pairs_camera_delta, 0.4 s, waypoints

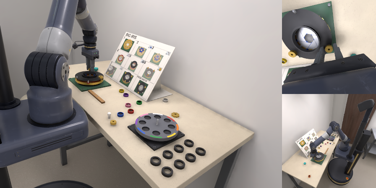R -299 -149 1199, -9 90 42, -71 -36 61, 31. Base. Camera 468, 9 -90 -43

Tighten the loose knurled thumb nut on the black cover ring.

position x=+0 y=+0 z=+0 rotation rx=+0.8 ry=-4.5 rz=-2.3 grip=-31 | base forward=+0 left=+0 turn_left=+0.0
